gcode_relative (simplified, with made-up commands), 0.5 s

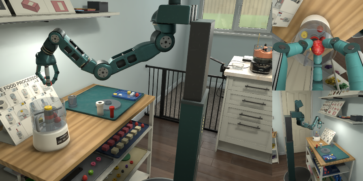R 569 307 309, 0 -1 -100, -98 -19 0, 22, tips 0 -19 151, 17 10 152, -17 10 152. Base. Camera -258 1192 699, 35 -87 -35, -93 -38 2

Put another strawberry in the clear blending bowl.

G91 G1 X-2.1 Y26.1 Z-66.2 A0.0 B0.0 C3.4 S7.5
